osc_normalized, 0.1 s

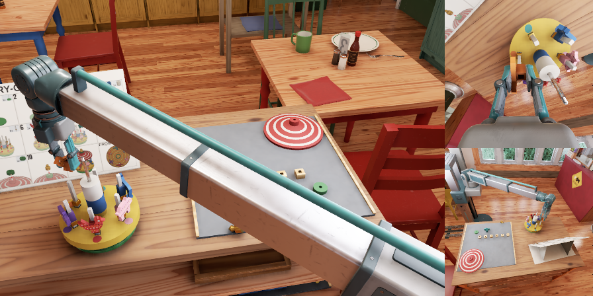R 774 -681 1044, 0 0 -100, -89 45 0, 24. Base. Camera 526 73 1649, -13 -77 -63, -98 18 -1

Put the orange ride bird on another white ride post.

[0.006, 0.007, -0.015, -0.001, 0.000, -0.013, 0.71, 0.000, 0.000, 0.000]
